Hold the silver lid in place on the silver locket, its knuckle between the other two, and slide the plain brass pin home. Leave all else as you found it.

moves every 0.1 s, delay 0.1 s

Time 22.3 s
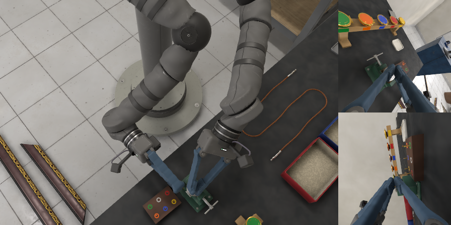C566 R510703284568500426500600500000e516648371 L518699282458562433413450508000e561651407

R503499495
R503500496
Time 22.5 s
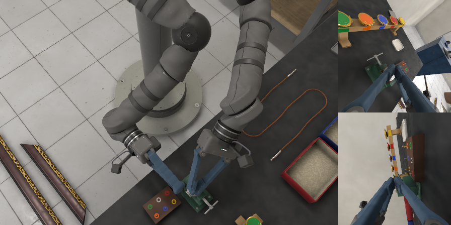C566 R511703283568500426500600500000e516648371 L518699282458562434413450508000e561651407

R503500497
R502500497
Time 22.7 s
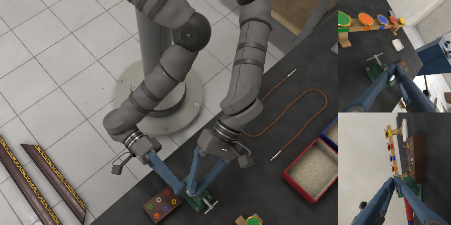C566 R511703283568500426500600500000e516648371 L518699282458562434413450508000e561651407

R502500498
hold
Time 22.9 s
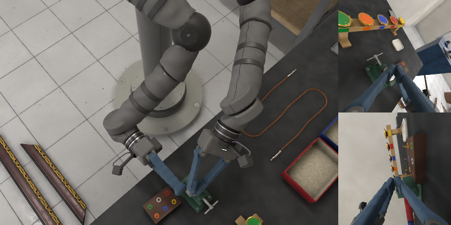C566 R512703283568500426500600500000e516648371 L518699282458562434413450508000e561651407

hold
hold
R501500499
